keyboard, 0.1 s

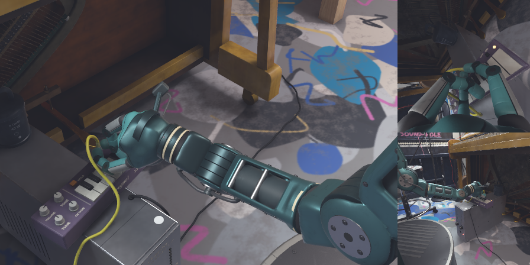R -164 607 594, -76 52 38, 45 85 -27, 18, tips 0 29 104, 8 4 148, -12 7 151. Camera 979, 1 69 72, 100 -1 0

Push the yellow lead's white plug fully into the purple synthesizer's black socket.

> f1 x15
